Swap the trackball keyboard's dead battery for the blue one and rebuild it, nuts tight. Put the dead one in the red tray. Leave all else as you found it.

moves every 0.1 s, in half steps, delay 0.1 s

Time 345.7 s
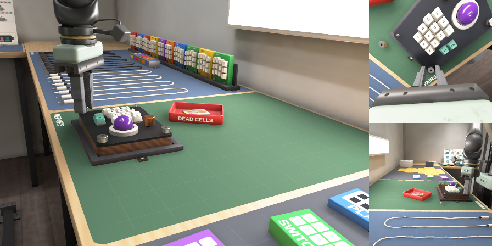C519 R454550406500600500505500400024e459428342

R500500500500384500500
R500500500500384500500
R500500500500392500500
R502500499500434500500
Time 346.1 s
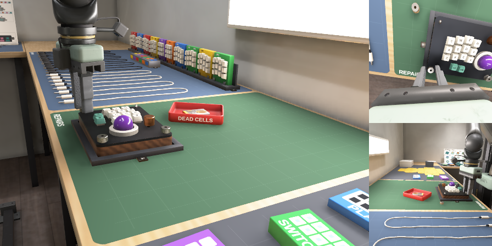C519 R454550406500600500580500441024e469434338

hold
R498502501500498500500
hold
R500500500
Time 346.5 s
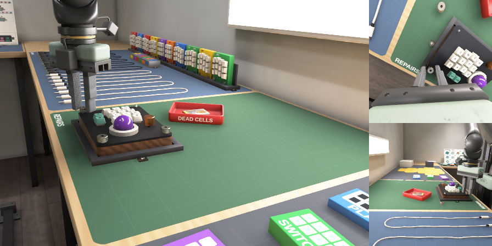C519 R454550406500600500590500457024e470435337

hold
R500500500500528500476
R500500500500574500500
R500500500500606500500e466478512
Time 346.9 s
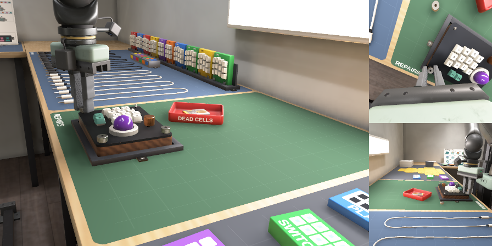C519 R454550406500600500575500434016e466432339

R500500500500616500500
R498500501501616502500
R498500501500616500500
R498500501500616500500
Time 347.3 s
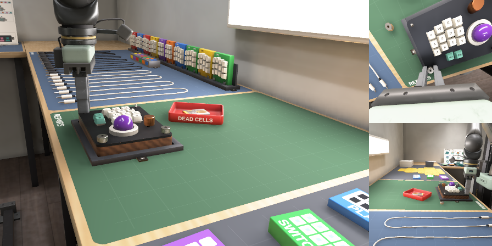C519 R454550406500600500496500400015e457428342

R498500501500616500500
R498500501500616500500
R498500501500616500500e467488514
R498500501500616500500
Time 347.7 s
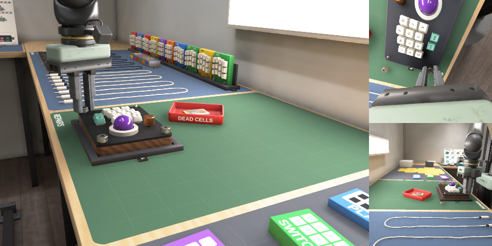C519 R454550406500600500419500441015e449424346

R499500503500616500500
R499500503500616500500
R499500503502616499500
R500500500500616500500
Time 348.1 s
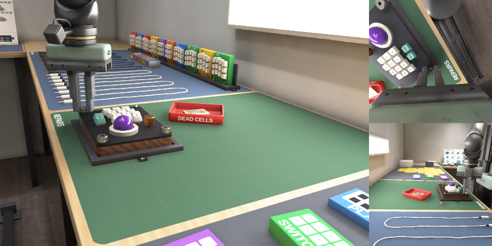C519 R454550406500600500404500527015e440422349

R500500500500616500500
R500500500500614500500e473498513
R500502500500616500500
R500502500500616500500
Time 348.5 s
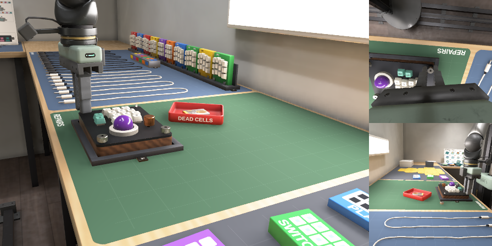C519 R454550406500600500461500592015e433422352

R502502499500616500500
R502502499500616500500
R502502499500616500500
R501502497499616498500e470504512
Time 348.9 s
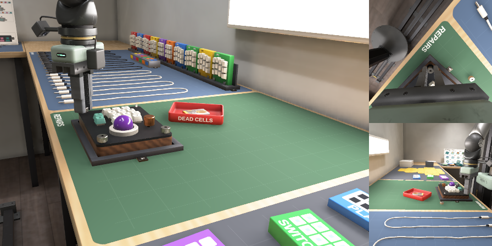C519 R454550406499600500548500588015e425422356

R501502497499616498500
R501502497500616500500
R501502497500616500500
R501502497499588498500
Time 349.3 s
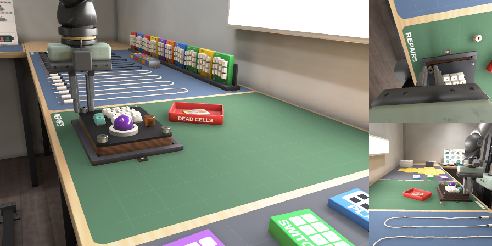C519 R454550407500600501599500517015e418423359

R501502497499540498500
R499502498498510501500
hold
hold
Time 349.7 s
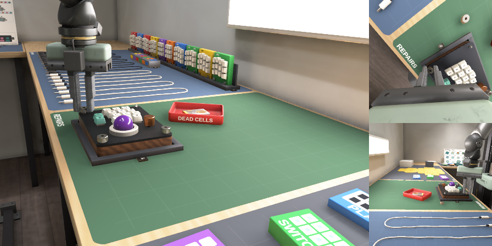C519 R454550407500600500600500499015e416424360

R498502497500448500510
R499502498500398500509
R501502497498384501500
R501502497499382498500e540494485
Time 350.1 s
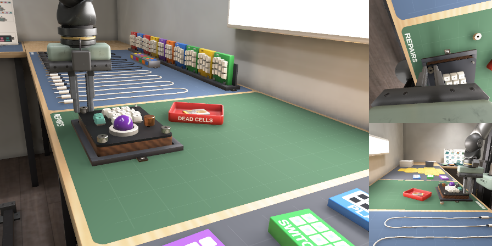C519 R454550406500600500583500555015e421423358

R501502497500382500500
R502502499498382501500
R500500500500382500500
R499498503500384500500
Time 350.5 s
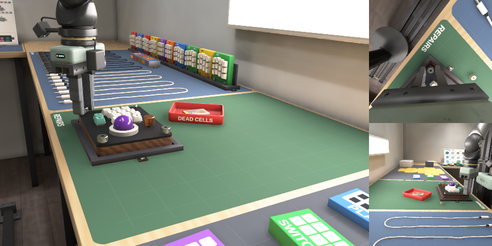C519 R454551406500600500508500600024e429422354

R501498502500384500500
R501500502500384500500e539502483
R500500500500384500500
R500500500500384500500
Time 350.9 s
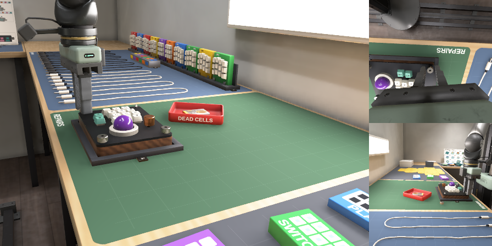C519 R454550406500600500427500568024e437422351

R500500500500384500500
R499500498500384500500
R500500500500384500500
R500500500500384500500e541510484
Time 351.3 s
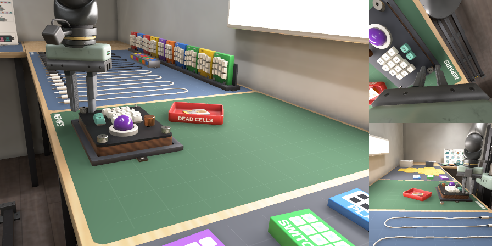C519 R454550406500600500401500485024e444423348

R500500500500384500500
R500500500499384498500
R501500502499386498500
R500500500500384500500e545516482
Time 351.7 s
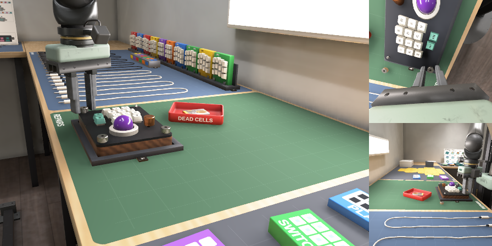C519 R454550406500600500450500413024e452425344

R500502500500384500500
R500500500500386500500
R500500500500384500500
R502500499500384500500
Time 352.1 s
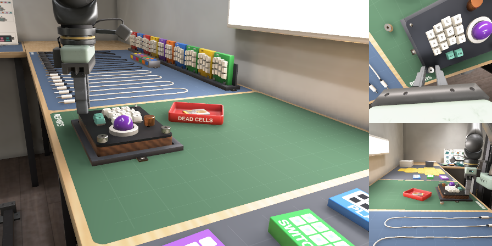C519 R454550406500600500537500407024e462430341

R500500500500384500500e547530481
R500500500500392500500
R500500500500434500500
hold
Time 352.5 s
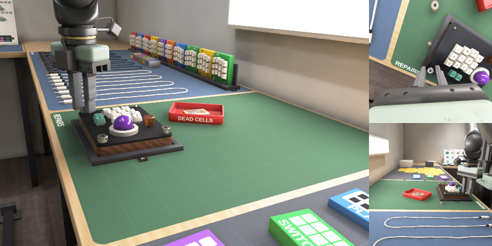C519 R454550406500600500590500456024e470435337

R500500500500498500500
hold
R500500500500508500476
R500500500500550500500
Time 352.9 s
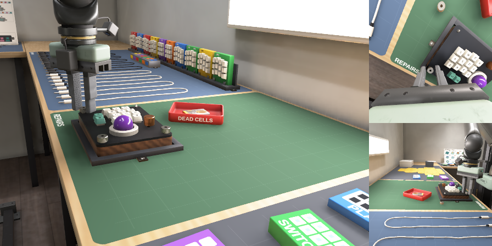C519 R454550406500600500589500455016e470435337

R500500500500594500500
R500502500500614500500
R498502501500616500500e461478517
R498502501500616500500
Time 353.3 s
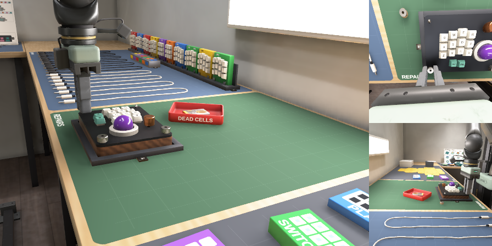C519 R454550406500600500529500404015e461429341

R498502501500616500500
R498502501500616500500
R498502501500616500500
R498502501500616500500
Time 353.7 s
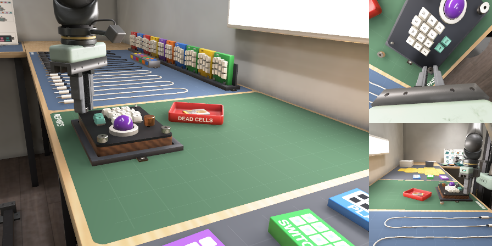C519 R454550406500600500443500418015e452425344

R498502501500616500500e467490514
R499502503500616500500
R499502503500616500500
R499502503500616500500
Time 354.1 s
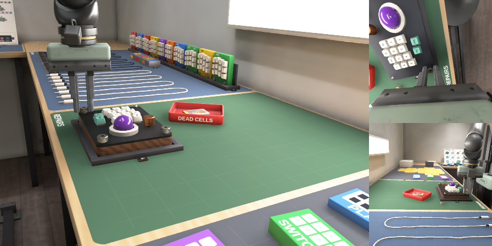C519 R454550406500600500400500493015e444423348

R499502503502616499500
R501502502502616499500
R501502502500616500500
R501502502500616500500e471498514
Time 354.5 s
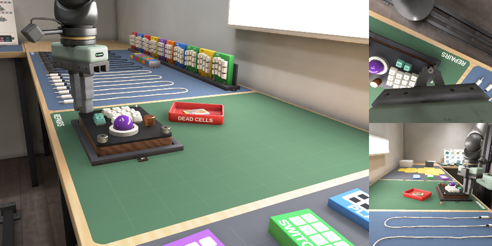C519 R454550406500600500433500574015e435422351

R501502502500616500500
R500502500500616500500
R500502500500616500500
R500502500500616500500
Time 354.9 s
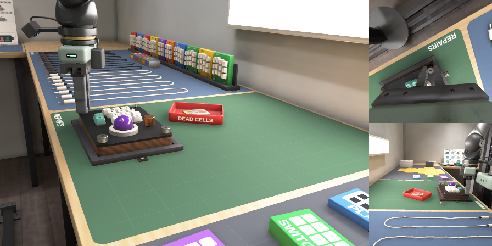C519 R454550406500600500516500599015e428422354

R502502499499614498500
R502502499499616498500e469504515
R501502497500616500500
R501502497500614500500
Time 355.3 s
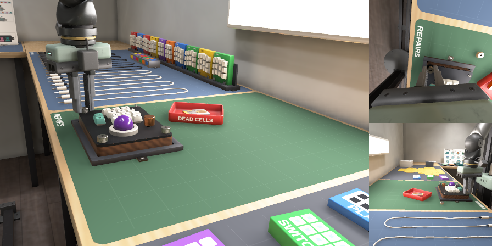C519 R454550406500600500587500549015e421423358

R501502497499608498500
R499502498499566498500
R499502498498522501500
hold
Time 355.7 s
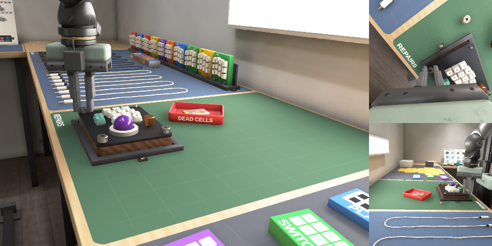C519 R454550406500600500600500499015e416424360

hold
R499502498500450500510
R499502498500400500509
R502502499500384500500e540494485
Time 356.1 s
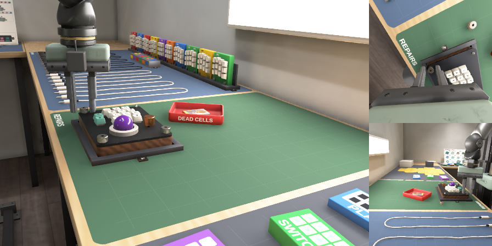C519 R454551406500600500593500536024e419423359

R501500502500384500500
R501498502500384500500
R500498500500384500500
R500500500500384500500
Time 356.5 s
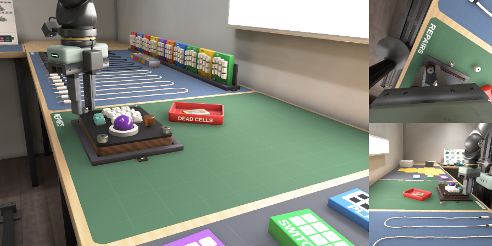C519 R454550406500600500530500595024e427422355

R500500500500384500500e539500483
R500500500500384500500
R500500500500384500500
R498500501500384500500
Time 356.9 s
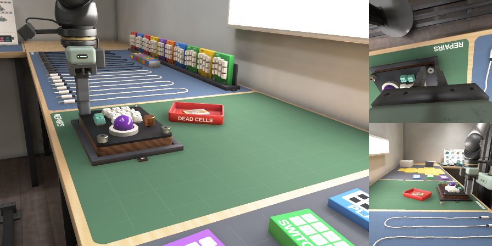C519 R454551406500600500444500583024e434422352

R501500502500384500500
R502500499500384500500e540506485
R500500500500384500500
R500500500500386500500
